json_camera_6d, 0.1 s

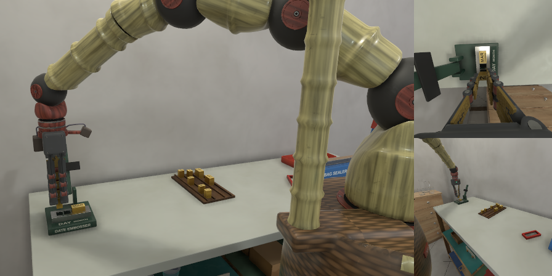R -394 150 926, -3 97 25, 46 23 -86, 19. Camera 1281, 3 -97 -25
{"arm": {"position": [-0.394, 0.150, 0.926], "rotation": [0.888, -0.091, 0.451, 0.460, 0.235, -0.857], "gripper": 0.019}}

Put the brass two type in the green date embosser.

{"arm": {"position": [-0.394, 0.153, 0.926], "rotation": [0.888, -0.091, 0.452, 0.460, 0.235, -0.856], "gripper": 0.009}}
